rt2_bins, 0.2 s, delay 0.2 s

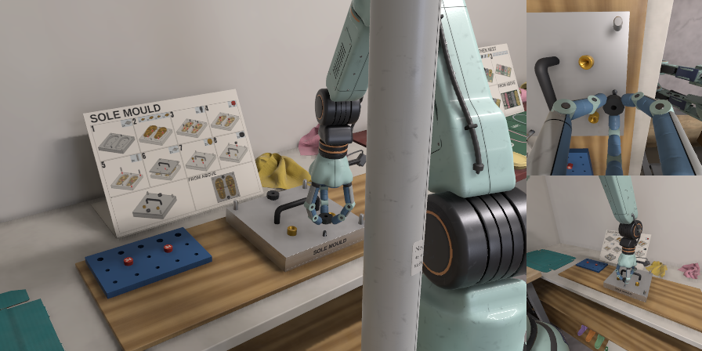R 385 -145 102, 0 0 -100, -86 52 0, 26, tips 0 -21 146, 17 10 146, -19 11 146. Base. Camera -297 527 657, 73 -53 -44, -58 -82 3

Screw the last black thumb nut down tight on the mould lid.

0 127 130 121 128 126 128 236 128 128 128 128 128 128 128 128 128 128 128 128
